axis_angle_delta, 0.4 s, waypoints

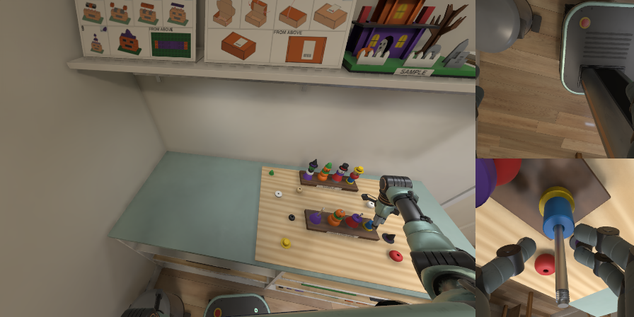R 392 -644 902, -23 -17 -96, 60 -80 0, 34, tips 0 -26 145, 12 25 146, -12 25 147. L 125 250 806, 0 0 -100, -1 -100 0, 126, tips 0 75 145, 12 -74 147, -12 -74 147. Base. Camera 134 -5 1614, 70 -4 -71, -5 -100 0

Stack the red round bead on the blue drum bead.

right position: -8.1 -4.0 -0.9; rotation: 0.42 -0.66 -0.62 15.2; gripper: 6.6; thumb: 0.0 -1.6 0.0; index: 0.0 1.6 0.0; middle: 0.0 1.6 0.0
left position: -0.1 -0.1 0.0; rotation: 0.01 -1.00 0.00 0.1
base: 0.0 0.0 0.0
